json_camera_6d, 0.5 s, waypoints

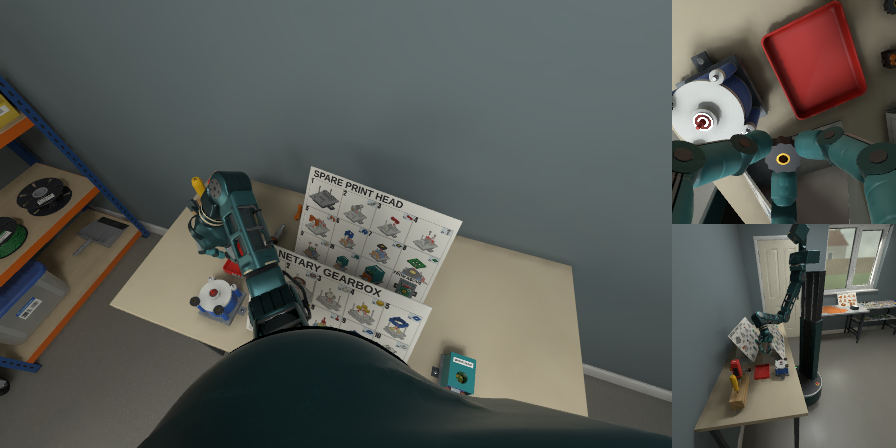R -276 74 775, 0 56 83, 96 -23 15, 20, tips 0 -18 152, 15 9 152, -16 9 152. Base. Camera 861, 0 -57 -82
{"arm": {"position": [-0.276, 0.074, 0.775], "rotation": [-0.274, -0.798, 0.537, 0.962, -0.229, 0.151], "gripper": 0.020, "thumb": [0.000, -0.018, 0.152], "index": [0.015, 0.009, 0.152], "middle": [-0.016, 0.009, 0.152]}, "base": [0.000, 0.000, 0.000]}

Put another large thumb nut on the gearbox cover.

{"arm": {"position": [-0.284, 0.141, 0.783], "rotation": [-0.435, -0.741, 0.512, 0.900, -0.360, 0.244], "gripper": 0.005, "thumb": [0.000, -0.007, 0.146], "index": [0.000, -0.001, 0.143], "middle": [0.000, 0.000, 0.143]}, "base": [0.000, 0.000, 0.000]}
